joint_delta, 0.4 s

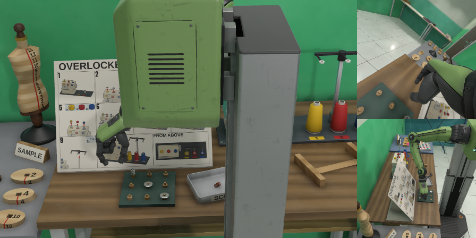R joints -57 65 117 -18 54, 245 -347 96, 0 0 -100, 97 24 0, 15, tips 15 26 124, 15 68 125, 6 43 74, -10 40 66. Torso joints 891. Base. Camera -16 783 856, 6 -87 -48, -100 -5 -3

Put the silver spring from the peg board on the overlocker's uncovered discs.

R481467409612443501t500500500i500500500m500500500r500500500 B500500500
